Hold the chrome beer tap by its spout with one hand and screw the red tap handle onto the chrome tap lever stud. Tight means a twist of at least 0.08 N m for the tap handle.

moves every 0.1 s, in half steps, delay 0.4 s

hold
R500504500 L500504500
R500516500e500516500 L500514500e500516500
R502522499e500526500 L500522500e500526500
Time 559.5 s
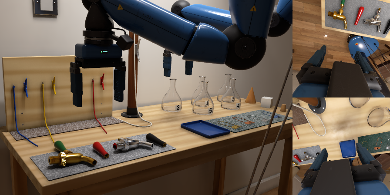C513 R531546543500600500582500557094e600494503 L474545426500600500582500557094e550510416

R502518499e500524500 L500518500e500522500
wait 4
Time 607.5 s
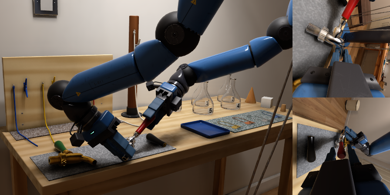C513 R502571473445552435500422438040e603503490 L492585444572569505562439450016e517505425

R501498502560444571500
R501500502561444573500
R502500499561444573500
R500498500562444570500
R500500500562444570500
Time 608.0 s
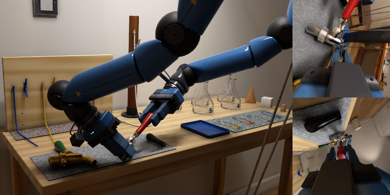C513 R502570473445552434572491432040e602503490 L492585444572569505562439450016e517505425

R500500500560442571500
R502500499560442571500
R502500499560444571500
R502500499560444571500
R500498500560444571500
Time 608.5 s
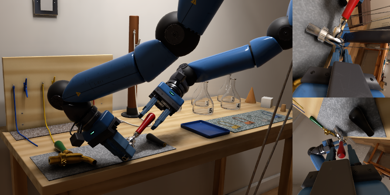C513 R502571473445552435572569494040e603503490 L492585444572569505562439450016e517505425

R500498500561444573500
R500500500563444572500
R500500500562444570500
R500498500560444571500
R500498500560444571500
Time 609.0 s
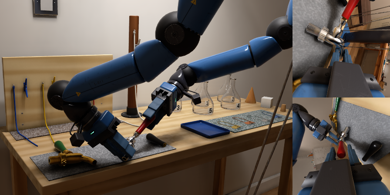C513 R502571473445552434500579562040e602503490 L492585444572569505562439450016e517505425

R502500499562444570500
R502500499563442572500
R500500500560442571500
R498498501560444571500
R500498500560444571500
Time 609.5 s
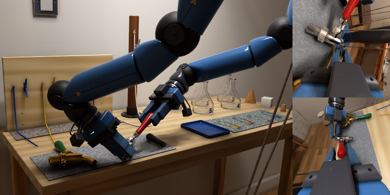C513 R502570473445552435428510569040e603503490 L492585444572569505562439450016e517505425

R502500499557448566500
R500500500535468542500
R502500499511488514500
hold
hold
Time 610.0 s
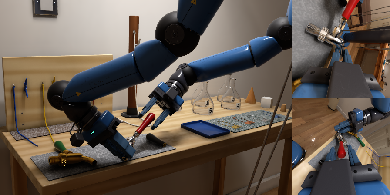C513 R502571473445552435427432506040e603503490 L492585444572569505562439450016e517505425

R500500500500502500460
hold
R500500500500500500500
hold
hold
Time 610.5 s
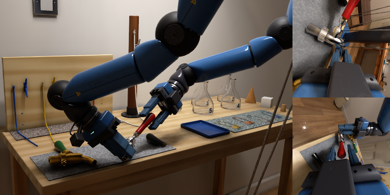C513 R502571473445552435442420485040e603503490 L492585444572569505562439450016e517505425

hold
R503498501497504495500
R502498499474524469500
R500500500451546443500
R500500500441554430500
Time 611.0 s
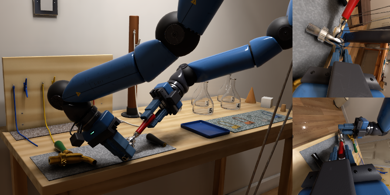C513 R502571473445552435442420485024e603503490 L492585444572569505562439450016e517505425

R500500500440556429500
R500500500440556429500
R502500499440556429500
R502500499439556427500
R502498499439556427500
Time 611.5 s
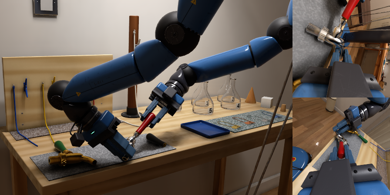C513 R502571473445552435417455534024e603503490 L492585444572569505562439450016e517505425

R502498499438554430500
R500498500438554430500
R500498500437556428500
R500498500437556428500
R502498499438556430500
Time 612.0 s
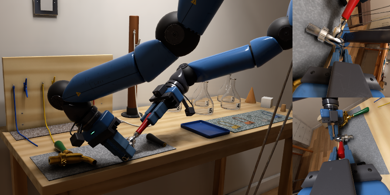C513 R502571473445553435449540576024e603503490 L492585444572569505562439450016e517505425

R502498499438556430500
R502498499438556430500
R500498500440556429500
R500498500440556429500
R500498500438558430500
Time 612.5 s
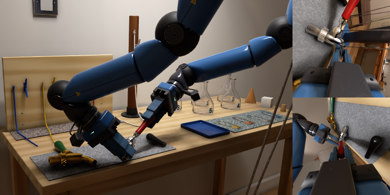C513 R502571473445552435531585542024e602503490 L492585444572569505562439450016e517505425

R502498499438558430500
R502498499440556429500
R500498500440556429500
R500500500438556430500
R500500500438556430500
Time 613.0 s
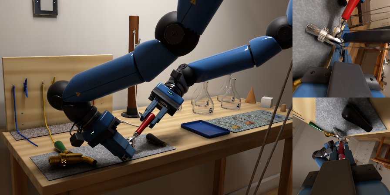C513 R502571473445552435582545466024e602503490 L492585444572569505562439450016e517505425

R503498501439556427500
R502498499439556427500
R502498499440556429500
R502498499438556430500
R500498500443552434500
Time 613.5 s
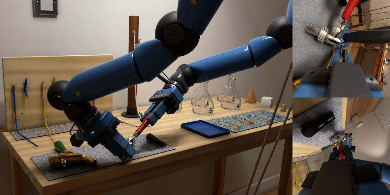C513 R502571473444552435552460424024e602503490 L492585444572569505562439451016e517505425

R500498500463532459500 L500498500501500502500
R500498500487512487500
hold
R501498502500500500500
R501498502500500500517
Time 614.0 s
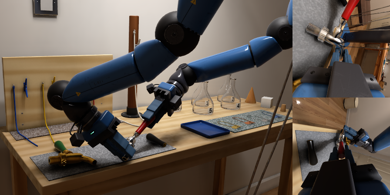C513 R502571473445552435475415453024e602503490 L492585444572569505562439450016e517505425

hold
hold
hold
R502500499
hold
R502500499503496505500
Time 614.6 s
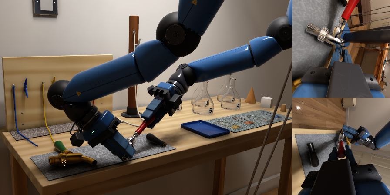C513 R502570473445552435472415456034e602503490 L492585444572570505562439450016e517505425

R502500499526476531500
R500498500549454557500
R500500500558444568500 L500498500502500499500
R500500500560444571500
R502500499560444571500
R502498499562444570500
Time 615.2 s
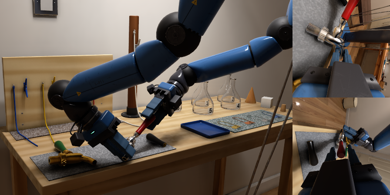C513 R502571473445552435484417447041e603503490 L492585444572570505562440450016e518505425

R500498500563444572500
R502500499560442571500
R500498500560442571500
R498498501560444571500
R500500500560444571500
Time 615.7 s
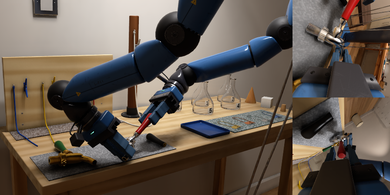C513 R502571473445552435562473426041e603503490 L492585444572569505562439450016e517505425

R502500499560444571500
R502500499562442570500
R502500499563442572500
R500498500560444571500
R500500500560444571500
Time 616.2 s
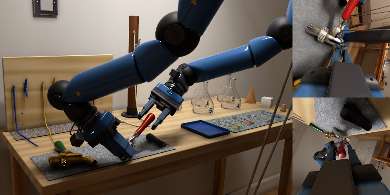C513 R502571473445552435579557478041e602503490 L492585444572569505562439450016e517505425

R500498500560442571500
R500498500560444571500
R501500502562444570500
R503500501562444570500
R502498499560442571500
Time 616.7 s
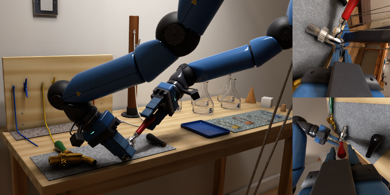C513 R502571473445552435517584552041e602503490 L492585444572569505562439450016e517505425

R502500499561442573500
R500500500560444571500
R502500499560444571500
R500498500560444571500
R500500500560444571500
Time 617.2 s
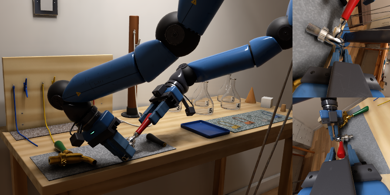C513 R502571473445552435438527574041e602503490 L492585444572569505562439450016e517505425

R500500500563444572500
R502498499557448566500
R502498499535466542500
hold
R500500500
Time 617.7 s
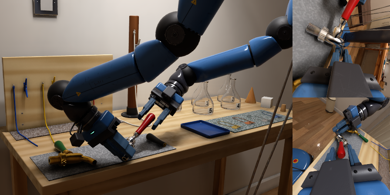C513 R502571473445552434420444522041e602503490 L492585444572569505562439450016e517505425

hold
R500500500500500500460
hold
hold
hold
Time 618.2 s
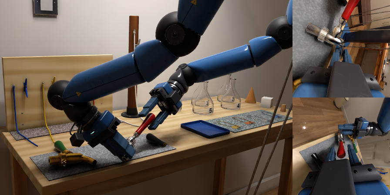C513 R502571473445552435442420485041e602503490 L492585444572569505562439450016e517505425

hold
hold
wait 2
R502498499497504495500
R502498499474524469500
R500500500451546443500
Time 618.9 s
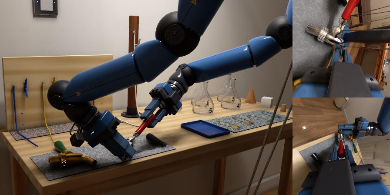C513 R502571473445552435442420485024e602503490 L492585444572569505562439450016e517505425

R500500500442554432500
R500500500440556429500
R500498500439556427500
R502498499439556427500
R502500499440556429500
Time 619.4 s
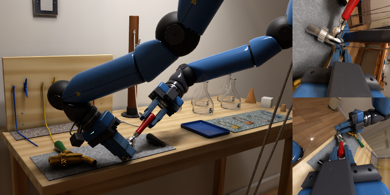C513 R502571473445552435422441519024e602503490 L492585444572569505562439450016e517505425

R502500499440556429500
R502500499439556427500
R502498499439554427500
R500498500438554430500
R500498500438556430500
